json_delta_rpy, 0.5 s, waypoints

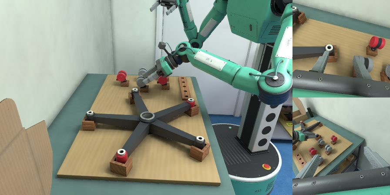R 487 -301 343, 75 49 -46, 57 -82 6, 110. L 666 125 118, 80 -15 -58, -19 -98 0, 60. Base. Camera 883 1048 537, -20 -85 -48, -97 23 1

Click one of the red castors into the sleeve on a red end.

{"right": {"position": {"x": 0.3, "y": -0.1, "z": -0.2}}, "left": {"position": {"x": -112.3, "y": -65.7, "z": 10.2}, "rotation": {"roll": -0.1, "pitch": -0.5, "yaw": -4.8}}, "base": {"forward": 0.1, "left": 0.0, "turn_left": 0.0}}
